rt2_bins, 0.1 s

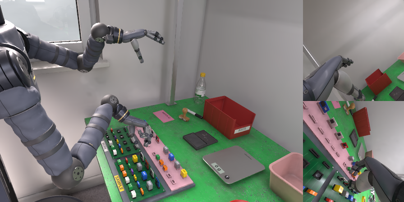R 475 -176 838, -3 -54 -84, 100 -8 1, 17, tips 15 31 124, 24 63 125, 6 63 125, -10 41 65, -21 38 58. L 587 -26 1191, 64 -19 -74, -71 20 -67, 96, tips 15 12 123, 21 -106 124, 4 -106 125, -13 -107 122, -28 -104 102. Base. Camera 164 -823 1421, 42 78 -46, 89 -46 3

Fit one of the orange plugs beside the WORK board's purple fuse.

0 138 114 128 129 129 129 211 128 128 128 128 128 128 128 128 128 128 127 128 128 128 128 128 128 128 128 128 128 0 128 128 128 128 128 128 128 128 128 128 128 128 128 128 128 128 128 128
